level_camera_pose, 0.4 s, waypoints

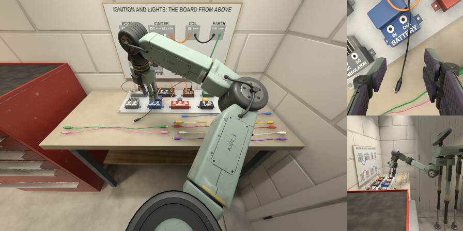R -119 307 478, 0 97 25, 81 14 -57, 50. Base. Head 0 43. Camera 441, 0 68 73, 100 0 0
R470577370500597525581514443050 B500500500 E500500

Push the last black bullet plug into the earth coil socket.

R454591360500600500569500428050
